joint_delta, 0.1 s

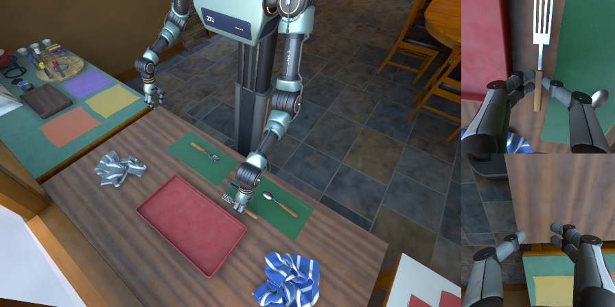R joints -29 37 102 34 -71 8, 268 -406 872, 0 0 -100, 100 0 0, 40, tips 0 -29 145, 12 27 147, -12 28 147. L joints 9 13 65 15 -71 -5, 463 349 821, 7 0 -100, -100 -2 -7, 10, tips 0 15 145, 12 -12 147, -12 -12 147. Torso joints 920. Base. Camera 827 569 1724, -49 -38 -78, -61 79 0

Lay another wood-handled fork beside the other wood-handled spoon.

R501499499499499499501t500501500i500499500m500500500 L495504516503488502490t500494498i500504498m500504499 B500500500
